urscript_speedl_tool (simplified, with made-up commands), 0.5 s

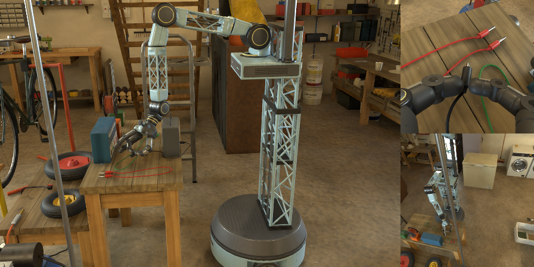R -344 755 1699, -44 68 -59, -86 -13 50, 5, tips 0 -17 159, 30 93 177, 0 12 160, -30 98 175. Base. Camera 833, -1 36 93, 100 2 0

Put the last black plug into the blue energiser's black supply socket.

speedl(in_tool([0.004, 0.008, 0.007, -0.61, -0.12, 0.31]), a=5)
rq_move(255)
set_thumb([0.000, 0.000, 0.000])
set_index([0.000, 0.003, 0.000])
set_middle([0.000, 0.000, 0.000])
set_ring([0.000, -0.005, 0.002])
set_base([0.000, 0.000, 0.000])
